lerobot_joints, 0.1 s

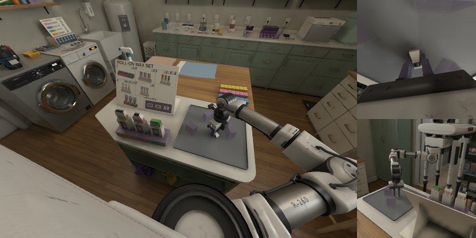R joints 59 92 -94 115 -89 86 -3, 685 -19 17, -1 -1 -100, 85 -53 0, 24. Torso joints 634. Base. Camera 244 29 564, 63 24 -74, 36 -93 0
{"j1.pos": 59.5, "j2.pos": 92.4, "j3.pos": -93.6, "j4.pos": 114.8, "j5.pos": -89.3, "j6.pos": 86.4, "j7.pos": -2.6, "grip.pos": 21, "t1.pos": 633.6, "forward.pos": 0.0, "left.pos": 0.0, "turn_left.pos": 0.0}

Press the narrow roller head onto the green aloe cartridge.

{"j1.pos": 59.5, "j2.pos": 92.4, "j3.pos": -93.6, "j4.pos": 114.8, "j5.pos": -89.3, "j6.pos": 86.4, "j7.pos": -2.6, "grip.pos": 11, "t1.pos": 633.6, "forward.pos": 0.0, "left.pos": 0.0, "turn_left.pos": 0.0}
